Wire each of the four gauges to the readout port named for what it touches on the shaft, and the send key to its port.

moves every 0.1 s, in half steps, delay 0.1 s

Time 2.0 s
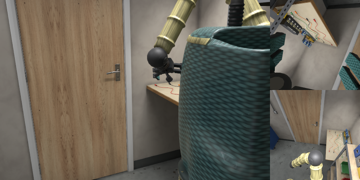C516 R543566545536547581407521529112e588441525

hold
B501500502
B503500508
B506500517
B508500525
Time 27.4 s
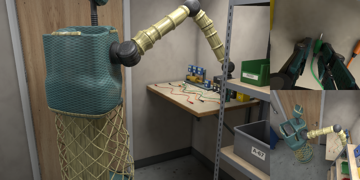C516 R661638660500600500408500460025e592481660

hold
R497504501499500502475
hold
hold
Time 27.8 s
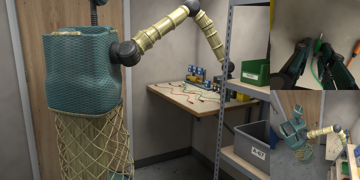C516 R661638660500600500408500460016e592482660

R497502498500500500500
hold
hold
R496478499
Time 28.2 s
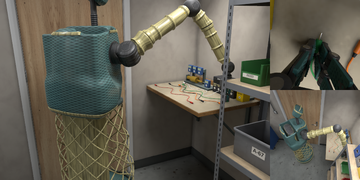C516 R660638660500600500408500460010e592482660

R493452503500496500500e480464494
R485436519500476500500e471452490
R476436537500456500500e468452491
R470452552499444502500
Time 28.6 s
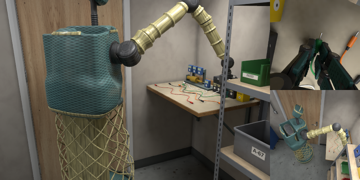C516 R659628663500600501414501449012e588475659

R468472563499438502500
R471490567500438500500
R470498568502438501500
R467500569502438501500
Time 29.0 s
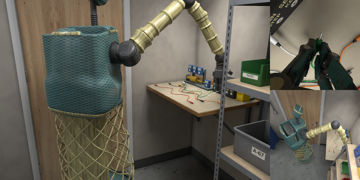C516 R652623676500600500445500416011e583469659

R466498571500438500500
R467498569500438500500
R467500569502438501500
R471502570502438501500
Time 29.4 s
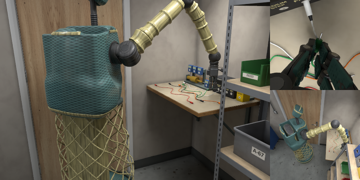C516 R645623691500600499490499401011e582468661

R477506568502440501500
R489518567502446501500
R504526560500456500500
R514530540500476500500
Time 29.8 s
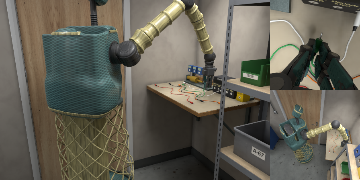C516 R641626706500600500533500405011e583471663

R519524522503492499500
R513512506
hold
hold
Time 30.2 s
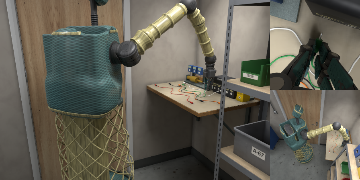C516 R644630710500600500540500408011e587477665

hold
R512498508496502507500
R525496514495502511500e521528497
R525498514497500508500e520526494
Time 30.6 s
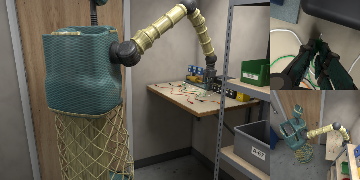C516 R646630712497600498539500408011e587478666

R518500509
R513498506500500500500
R510496507
R505498503
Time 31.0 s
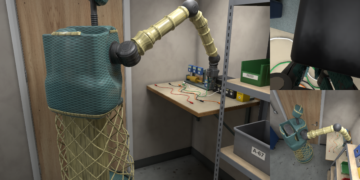C516 R650630714494600498539500408011e590482665

hold
hold
hold
R505498503
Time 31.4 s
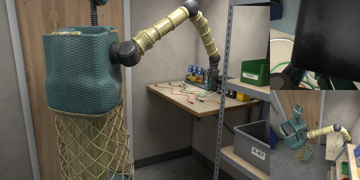C516 R651630714494600498539500408011e591483665

R511498505499500497500
R516498505502500494500
R517498507504500491500
R519498508504500491500
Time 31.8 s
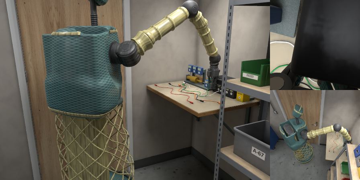C516 R652630714496600498539500408011e591484666

R521498509504500491500
hold
hold
R505498503
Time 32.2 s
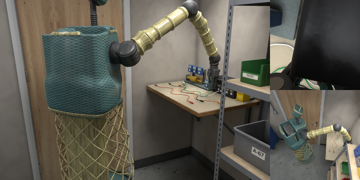C516 R653630715498600499539500408011e591484666

R498498499501500498517
R496498499
hold
hold
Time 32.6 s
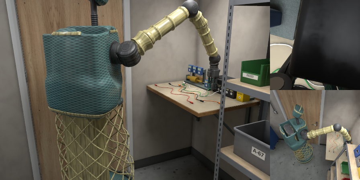C516 R653630715498600499539500408028e590483666

R495494497
R488478490
R475460479500504500500
R456458457500524500500
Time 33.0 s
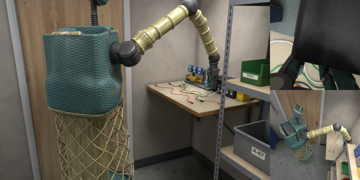C516 R651627713499600499539500408028e589481665

R443468434498544499540
R442484424498558499540
R446494422500564500540
R447500420499566502530
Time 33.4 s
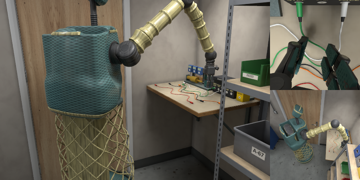C516 R641622701499600500511500401040e581468662

R447500420497566501500
R445498423498566499500
R443498422498564499500
R446500422497564501500
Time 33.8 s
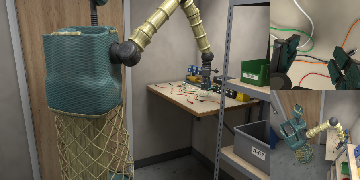C516 R629622682500600501456500410069e574461661

R448506423499564502500
R451518429500558500500
R458530439498548499500
R474536464497528501500
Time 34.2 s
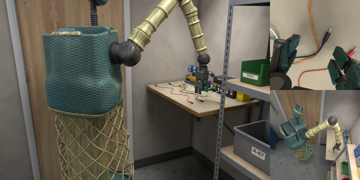C516 R619624667500600501424501435069e571456658

R490536486499510502500
R497522498
hold
hold
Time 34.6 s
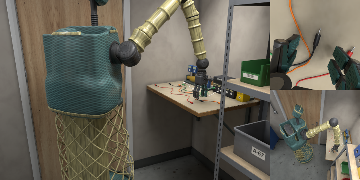C516 R616631662499600500416500446069e575460658

hold
R500506500498498499463
R504512498498496499500
R502512497
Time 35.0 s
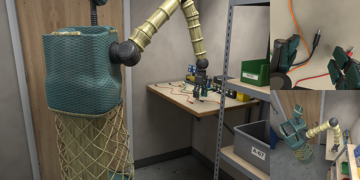C516 R616631662500600500416500445069e575460659

R501512498
R498518499
R500524500
R500522500
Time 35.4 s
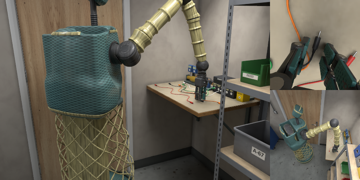C516 R616635661500600499417500444032e578463659

R500518500
hold
R496508499500500500467
hold
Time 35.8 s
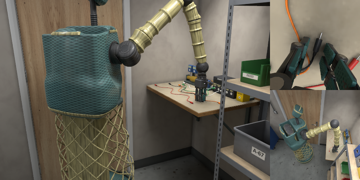C516 R616637661501600500417500444033e580465658

hold
hold
R497508498
hold
